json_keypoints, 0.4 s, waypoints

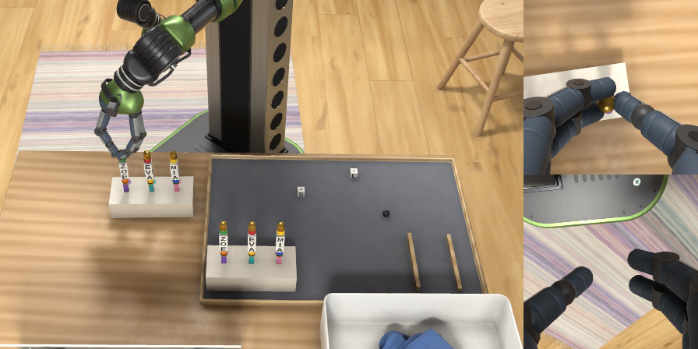R 73 -199 641, 0 -1 -100, 100 0 0, 27, tips 0 -23 145, 12 22 147, -12 22 147. L 635 275 983, 37 19 -91, 46 -89 0, 1, tips 0 10 144, 12 -5 145, -12 -12 147. Base. Camera 1330 1181 2102, -54 -42 -73, -63 78 2
{"right": {"points": [73.2, -198.2, 760.6, 49.7, -198.9, 640.6, 97.0, -198.7, 640.6], "thumb": [0.0, -22.9, 145.5], "index": [11.5, 21.6, 146.7], "middle": [-11.5, 21.6, 146.7]}, "left": {"points": [590.2, 251.9, 1092.2, 639.7, 265.7, 983.3, 629.8, 284.7, 983.3], "thumb": [0.0, 10.1, 144.3], "index": [11.5, -4.9, 145.1], "middle": [-11.5, -11.8, 146.6]}, "base": [0.0, 0.0, 0.000]}

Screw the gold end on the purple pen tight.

{"right": {"points": [73.2, -198.2, 760.6, 49.9, -199.0, 640.5, 97.1, -198.9, 640.6], "thumb": [0.0, -23.1, 145.6], "index": [11.5, 21.2, 147.1], "middle": [-11.5, 21.2, 147.1]}, "left": {"points": [586.1, 268.0, 1092.5, 637.9, 266.5, 983.8, 634.4, 286.1, 983.6], "thumb": [0.0, -7.6, 135.2], "index": [11.5, 4.2, 141.0], "middle": [-11.5, 5.7, 138.6]}, "base": [0.1, 0.1, 0.000]}
